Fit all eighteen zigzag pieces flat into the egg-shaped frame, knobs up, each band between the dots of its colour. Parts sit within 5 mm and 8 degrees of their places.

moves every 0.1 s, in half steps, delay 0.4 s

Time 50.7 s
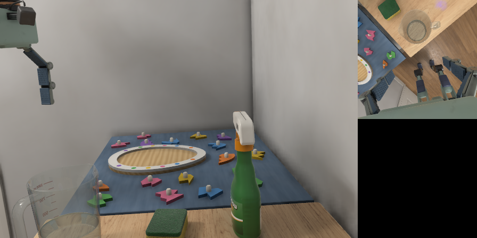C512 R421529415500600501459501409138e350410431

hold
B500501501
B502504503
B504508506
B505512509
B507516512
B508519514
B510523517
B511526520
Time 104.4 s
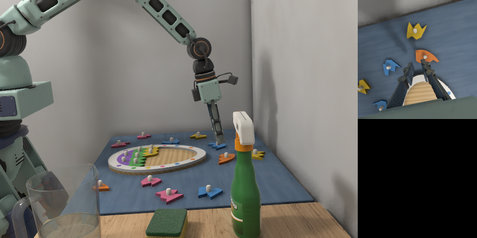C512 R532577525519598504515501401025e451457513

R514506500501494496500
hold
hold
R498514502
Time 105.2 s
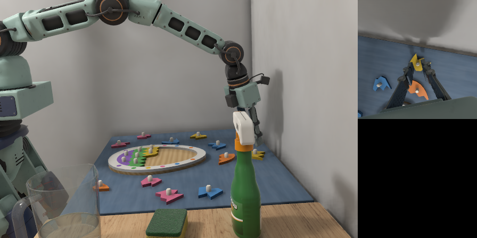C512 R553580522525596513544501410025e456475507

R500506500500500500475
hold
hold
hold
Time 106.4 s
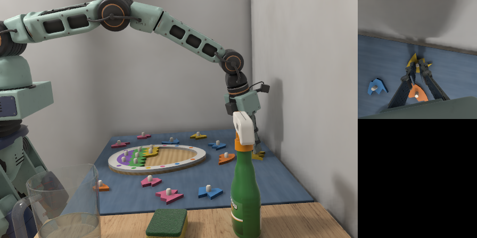C512 R553585522525596513543501410012e456477507

R405492486500594502500
R397498484500602502500
R397498484498604502500
R395500484498606502500
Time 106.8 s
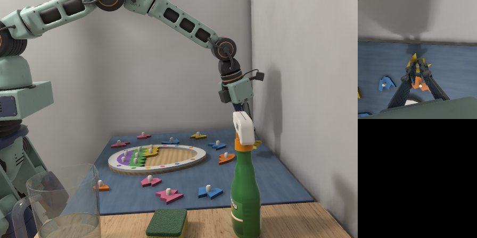C512 R545575521528596506518501402012e451457513

R395500486498606502500e471482597
R395500488500606502500e474492581
R395500488500604502500e477498569
R394502490500604502500
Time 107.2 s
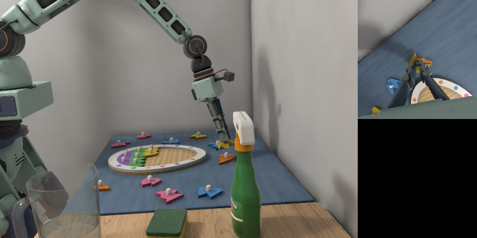C512 R523574517524596486446501416012e444444535

R395502488500604502500
R393502488502604502500
R396504490502602502500
R414514493502586502500
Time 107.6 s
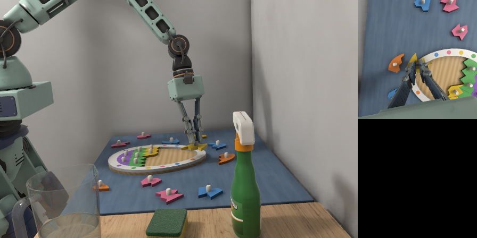C512 R500574514507596473402501480012e438442550

R436522494500562502500
R466516495500534502500
R490506500
hold
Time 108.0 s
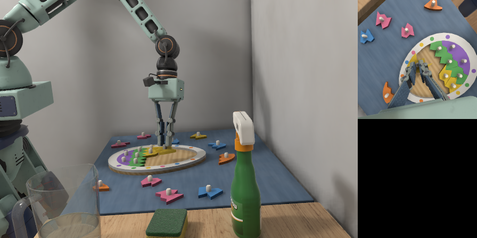C512 R478575511486596478415500553012e436442554

hold
R500516500
R500530498
R500532498
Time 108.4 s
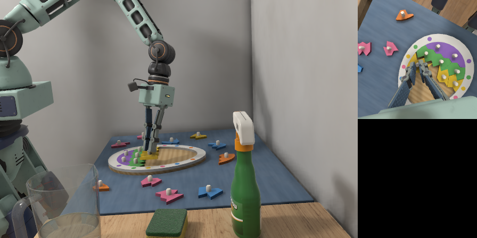C512 R472577511480596481429499571012e437443554

R500522500
R492514497
R489508494
R492502497
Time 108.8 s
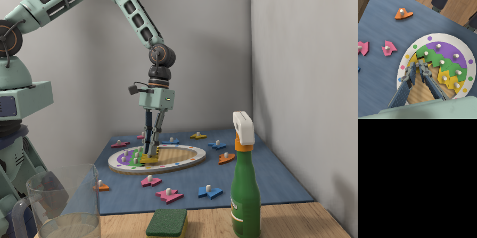C512 R472582511480596481429499570012e439446553

hold
R498500500
hold
hold
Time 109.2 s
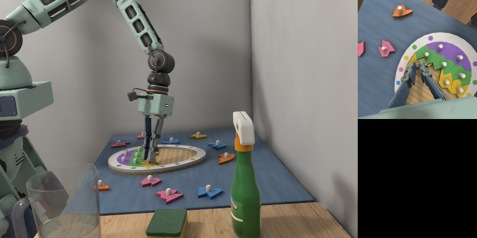C512 R470584510480596481429499570012e440447553

hold
R500500500500500500513
hold
hold
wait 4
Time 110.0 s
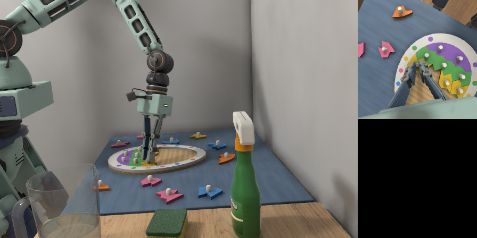C512 R470584510480596481429499570012e440447553

hold
hold
hold
R500480500
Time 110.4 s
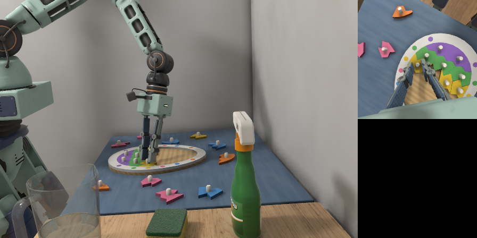C512 R470584510480596481429499570025e440447553

R501460504500496500500
R516464527502474498500
R532478555505448497500
R550492586507422495500
R561500606509402495500
R566500615510392498500
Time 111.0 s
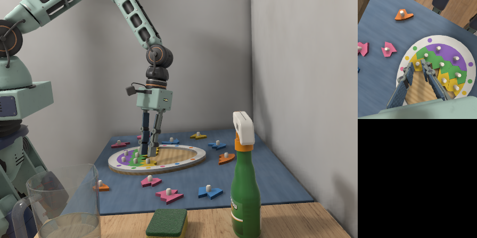C512 R471578512483597481423499564025e436442554

R565502617512392502500
R565500617514392504500
R564502615514392504500
R563502617511390506500
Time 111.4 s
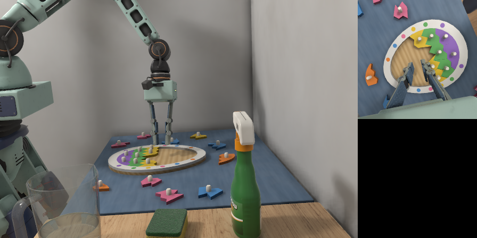C512 R483577534500598481400500500025e431439557

R564502615509392509500
R565502617508392511500
R560504610506396511500
R549514590505412509500
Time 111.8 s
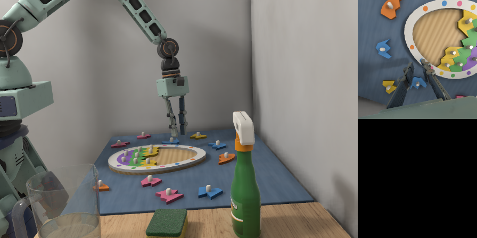C512 R496577560507599493433500426025e435441553

R536524568503434507500
R521520536501464504500
hold
R500500500
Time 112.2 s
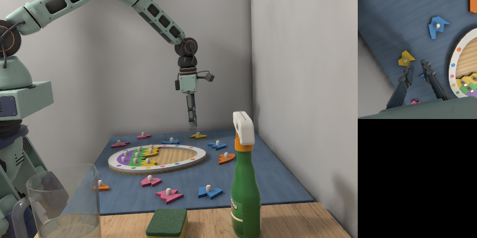C512 R509578584501600500503500400025e445456552

R498500500
R500502500
R500512500
R500522500
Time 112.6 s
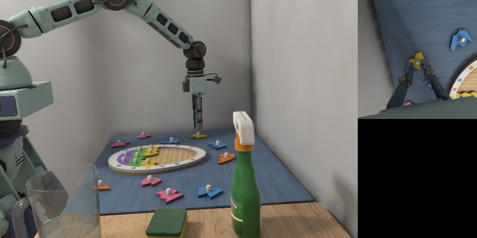C512 R512580588499600501519501402025e448463553

R500526500
R500522500
R500514500
R500508500500500500475
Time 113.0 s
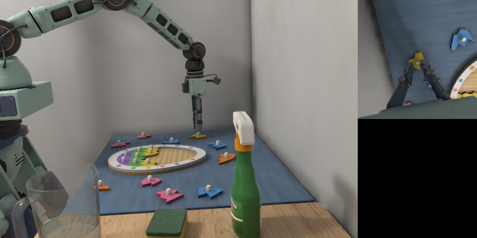C512 R512583588499600501518501402025e448464553

hold
hold
hold
hold
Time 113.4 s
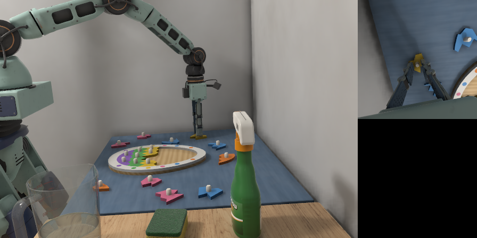C512 R512586588499600501518501402025e449466553

hold
R500494500
R500470500
R499446496
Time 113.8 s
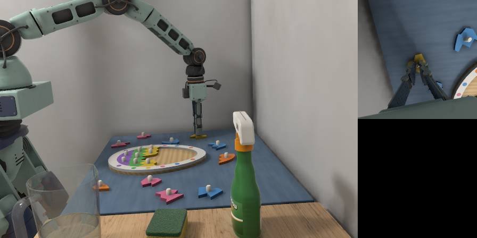C512 R512586588499600501518501402012e449466553

R485444478500506500500
R471458453500514500500
R454478426500522500500
R443492410500528502500
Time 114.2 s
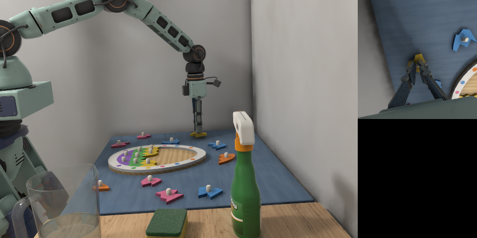C512 R512580588500600501518501402012e447462552

R438500404500530502500
R438500404500530502500
R438500404500530502500
R438500402498530502500
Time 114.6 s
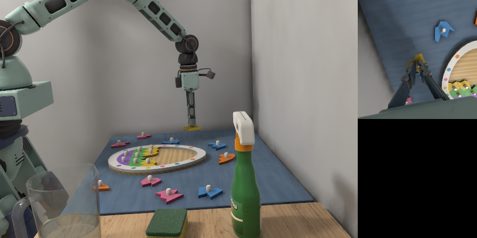C512 R503575574501600501503501400012e442447545

R438500402498530502500
R438498404500528502500
R438500404500528502500
R439502408500528502500
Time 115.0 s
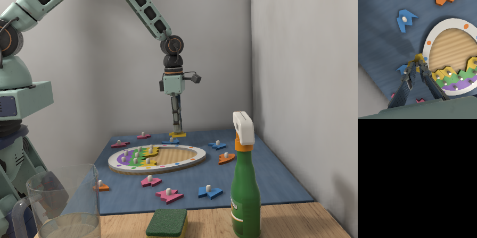C512 R489575552501600501480501402012e437436536

R451512424500524502500
R464520442498518502500
R480516469
R493506491500502500500
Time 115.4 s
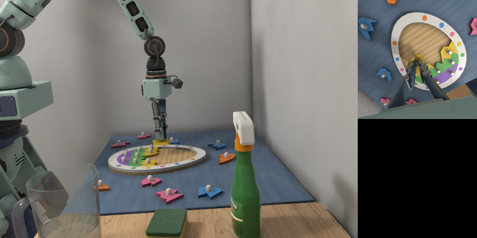C512 R476575531500600501459501409012e432429526

R498500500500500500500
hold
R502502500
R502516500
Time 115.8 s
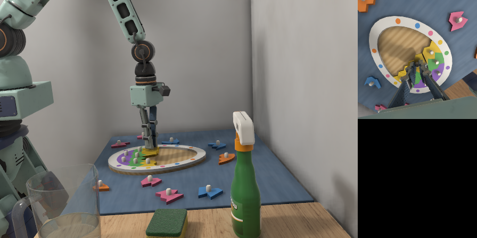C512 R471578523500600501452501412012e433429522

R500528500
R500528502
R500522502
R494514501
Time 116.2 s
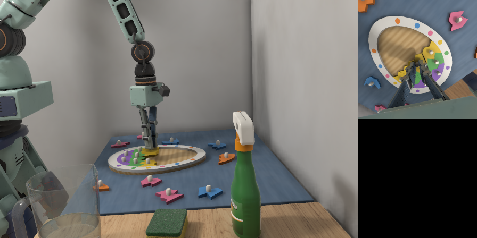C512 R471579523500600501452500412012e434430522

R488508498
R490502499
hold
hold
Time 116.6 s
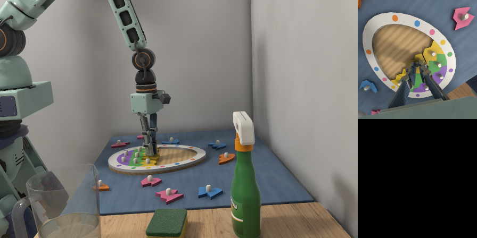C512 R471584523500600501452501412012e437433523

hold
R500500500500500500513
hold
hold
hold
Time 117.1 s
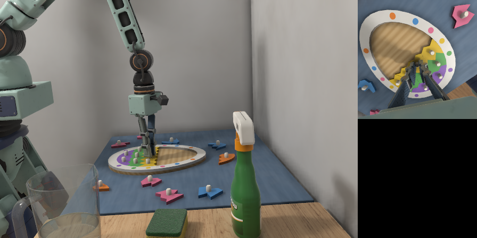C512 R470584523500600501452501412012e437433522

hold
hold
R500480500
R501460496500504500500
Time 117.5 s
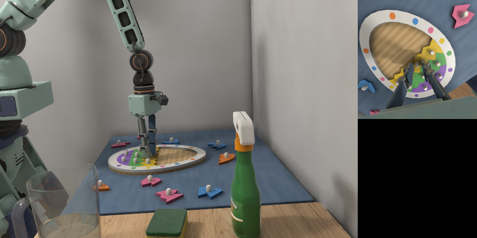C512 R470584523500600501452501412025e437433522

R501462470500514500500
R503478438500524500500
R506492404500538500500
R507498384500548500500
R507500372500552500500e501512429
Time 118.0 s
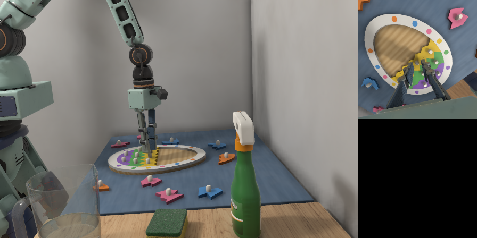C512 R470578520500600501448501415025e433429521

R507502374500550500500
R506514396500542500500
R505524424500532500500
R502518460498516500500
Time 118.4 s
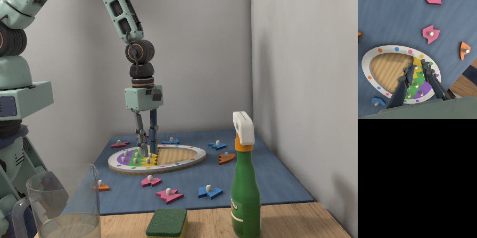C512 R472577496500600501423501436025e432430508

hold
hold
hold
R502514500500500500500
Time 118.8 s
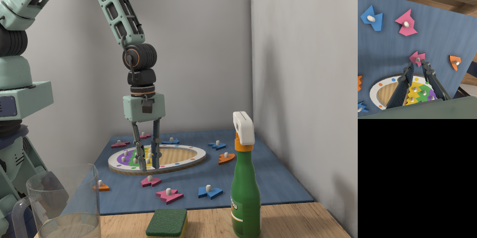C512 R473581479500600501410501457025e435435499

R502524500
R500526500
R500522500
R500514500
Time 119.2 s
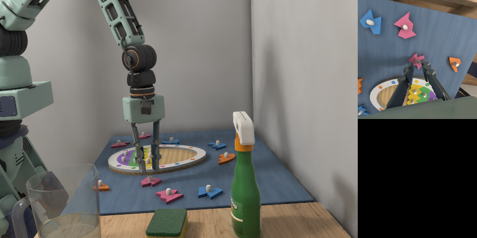C512 R473582479500600501410501457025e435435499

R500508500500500500475
hold
hold
hold
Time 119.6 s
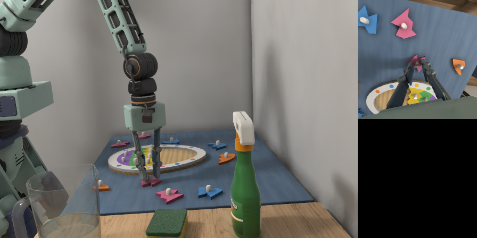C512 R474586479500600501410501457025e437439498

hold
hold
R500494500
R500470500
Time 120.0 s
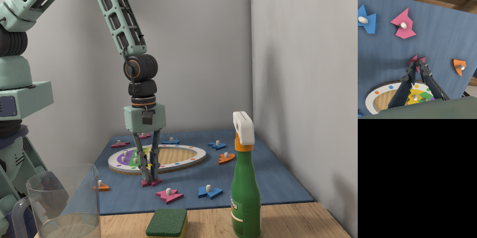C512 R474587479500600501410501457012e438439498

R499446506500496500500
R502444529500476500500
R508456554500452500500
R511476585500426502500
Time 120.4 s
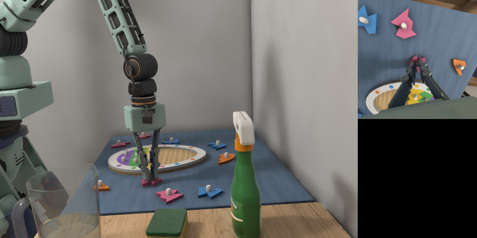C512 R474584479501600501410501457012e436437499

R514492607500406502500
R517502618500396502500
R517502618500396500500
R515500614502398500500
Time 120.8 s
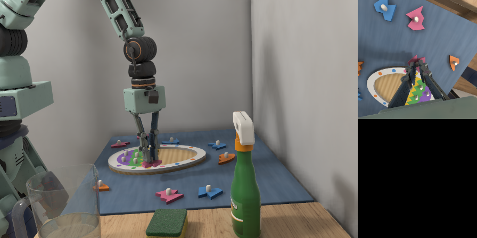C512 R475574490501600501429501429012e431429504

R515500614502398500500
R517502614502398500500
R516504612502402500500
R512512593502418500500
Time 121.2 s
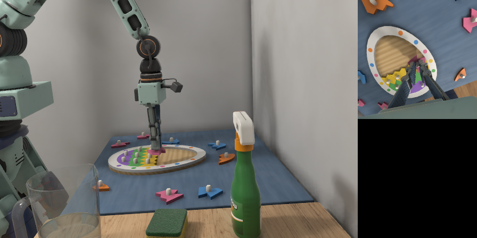C512 R477574516500600500501500400012e433429513

R510520570500438498500
R505516537500466498500
R500504512
R500498500502500500500
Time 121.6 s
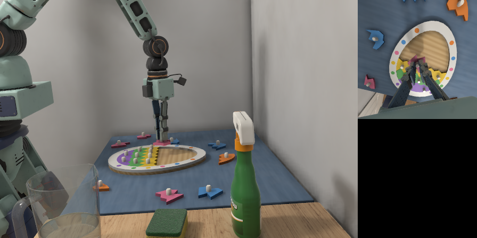C512 R480575537500600500562501421012e435431518

hold
hold
R500516498
R500530498
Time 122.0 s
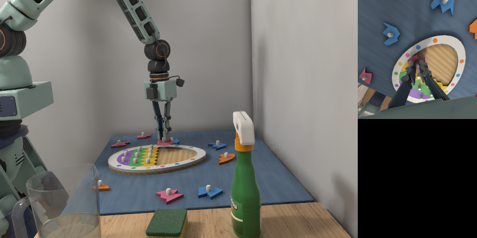C512 R481577544500600501577500436012e438434521

R502530500
R500522502
R495514503
R491508505
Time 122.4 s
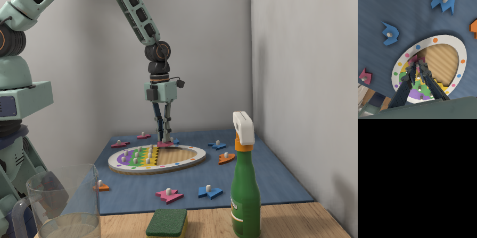C512 R481581544500600501577501436012e440437521

hold
hold
hold
R500500500500498500513
